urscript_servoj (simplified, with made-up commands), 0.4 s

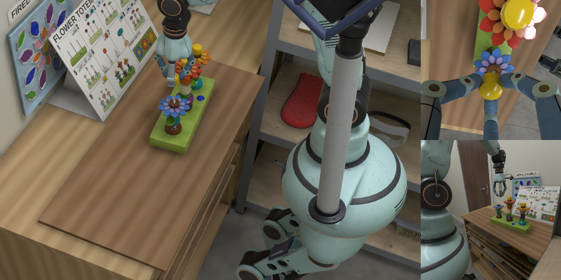R joints -12 9 110 -2 53 -160, 409 83 242, -1 -1 -100, -99 13 1, 25, tips 0 -21 146, 18 10 146, -18 10 146. Torso joints 279. Base. Camera -184 1171 1378, 26 -62 -74, -88 -47 8
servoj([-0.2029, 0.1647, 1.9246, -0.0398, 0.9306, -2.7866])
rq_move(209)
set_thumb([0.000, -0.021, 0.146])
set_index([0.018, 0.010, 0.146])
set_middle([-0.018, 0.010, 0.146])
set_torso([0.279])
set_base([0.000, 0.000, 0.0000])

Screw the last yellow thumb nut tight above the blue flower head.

servoj([-0.2256, 0.1950, 1.9941, -0.0399, 0.8285, -2.8212])
rq_move(236)
set_thumb([0.000, -0.012, 0.142])
set_index([0.006, 0.002, 0.140])
set_middle([-0.006, 0.004, 0.141])
set_base([0.000, 0.000, -0.0001])
